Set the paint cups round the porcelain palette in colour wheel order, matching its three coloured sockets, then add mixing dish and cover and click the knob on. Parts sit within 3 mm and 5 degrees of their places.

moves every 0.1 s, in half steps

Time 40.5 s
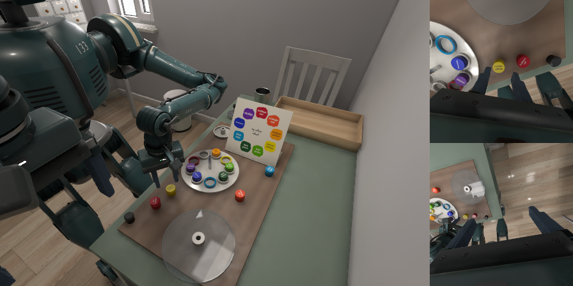C541 R456561281500600500450500413110e388527256 L464627350500600501408500460043e497584416

L457518444498510500500
L472520463498508500500
L487514482500506500500
L497506493
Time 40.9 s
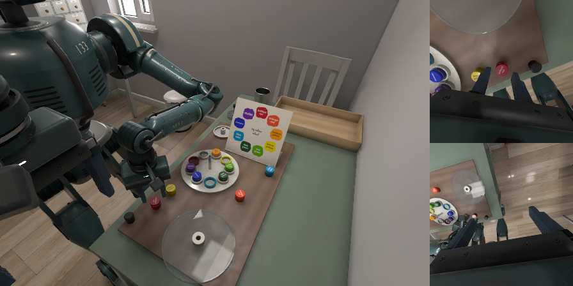C541 R456561281500600500450500413110e388527256 L458630341501600501406501465043e494586405

hold
hold
hold
L500512500
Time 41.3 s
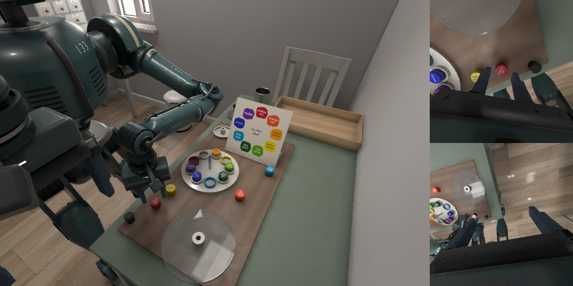C541 R456561281500600500450500413110e388527256 L458631341501600500406501466043e494586405

L500524500
L500532502
L500528500
L500520500
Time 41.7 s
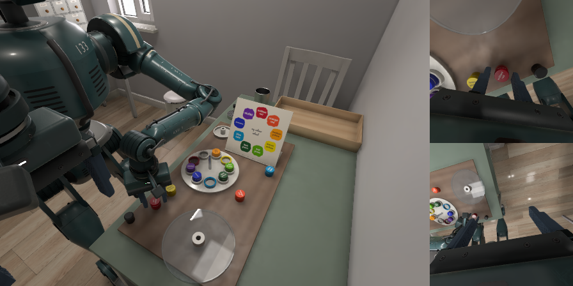C541 R456561281500600500450500413110e388527256 L458637341500600501406501466043e493588407

L500512500
L500506500
hold
hold
L500500500500500500482
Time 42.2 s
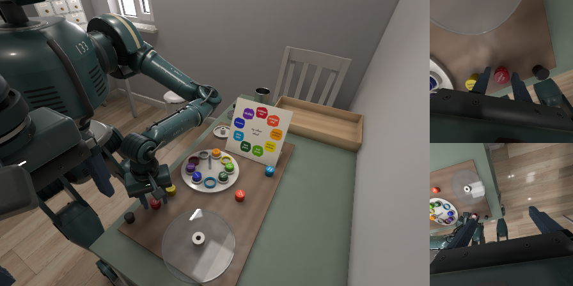C541 R456561281500600500450500413110e388527256 L458638341501600500406501466043e493589407

hold
hold
hold
L500492500
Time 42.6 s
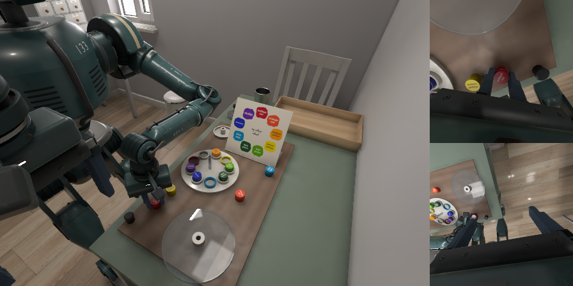C541 R456561281500600500450500413110e388527256 L458638341501600500406501466028e493589407

L500482500
L503466505
L509452516500504500500
L522446536500508500500
